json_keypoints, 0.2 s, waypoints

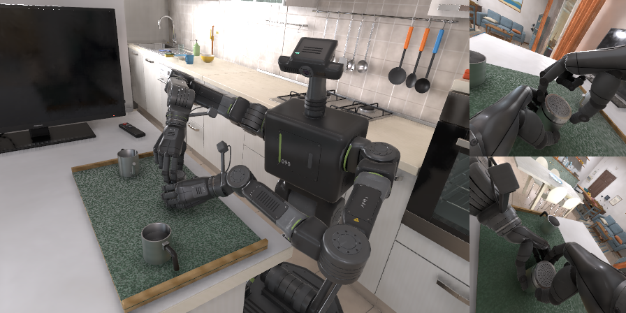R 428 -204 102, -1 0 -100, 83 56 -1, 56, tips 15 11 125, 24 81 126, 6 82 125, -10 40 66, -21 39 60. L 429 -205 57, -13 -87 -47, -99 15 0, 52, tips 15 -12 124, 21 -79 126, 3 -80 125, -12 -79 122, -27 -87 110. Base. Camera 895 447 561, -66 -60 -45, -69 72 6
{"right": {"points": [429.6, -203.6, 221.7, 397.0, -224.7, 102.0, 459.9, -182.5, 101.4], "thumb": [14.9, 10.7, 124.6], "index": [23.8, 81.0, 125.7], "middle": [6.5, 81.8, 125.4], "ring": [-9.8, 39.9, 66.0], "little": [-21.0, 38.7, 59.9]}, "left": {"points": [445.3, -99.9, 113.5, 393.7, -199.2, 57.1, 465.0, -210.1, 57.3], "thumb": [15.1, -12.4, 124.3], "index": [21.2, -78.6, 125.5], "middle": [3.4, -80.4, 125.3], "ring": [-12.3, -78.6, 121.8], "little": [-27.5, -87.4, 109.8]}, "base": [0.0, 0.0, 0.000]}

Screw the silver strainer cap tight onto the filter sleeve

{"right": {"points": [429.0, -203.9, 221.4, 400.0, -215.5, 101.8, 454.9, -193.6, 101.0], "thumb": [15.9, 28.7, 122.6], "index": [22.8, 74.0, 124.7], "middle": [6.5, 72.8, 123.4], "ring": [-9.8, 40.9, 64.0], "little": [-21.0, 38.7, 57.9]}, "left": {"points": [445.5, -99.8, 113.3, 401.2, -200.2, 57.0, 457.8, -208.9, 57.1], "thumb": [16.9, -49.5, 115.3], "index": [20.2, -58.2, 121.7], "middle": [4.1, -69.0, 123.1], "ring": [-12.6, -72.6, 120.9], "little": [-27.6, -88.5, 109.8]}, "base": [0.0, -0.1, 0.000]}
